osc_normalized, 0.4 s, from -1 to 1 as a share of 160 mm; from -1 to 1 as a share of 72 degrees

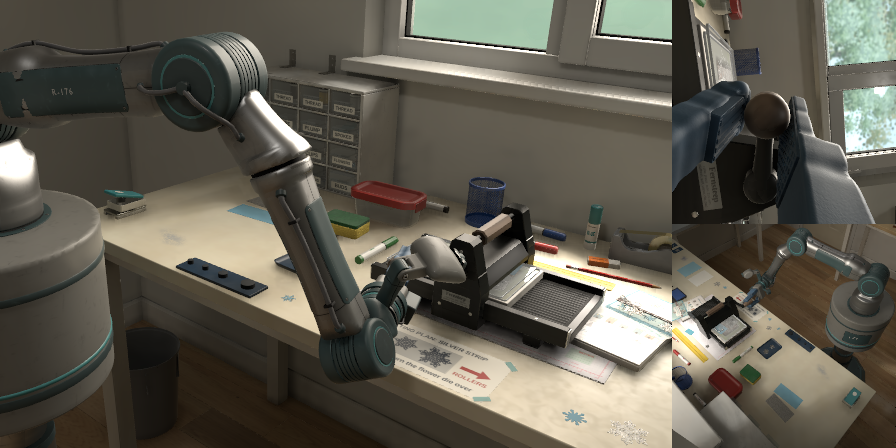R 81 -646 124, 96 -27 10, -19 -31 93, 25. Base. Camera -864 -587 558, 93 5 -38, 7 -100 4

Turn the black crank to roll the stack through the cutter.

[-0.110, -0.165, 0.196, 0.551, -0.308, -0.038, 1.00, 0.000, 0.000, 0.001]
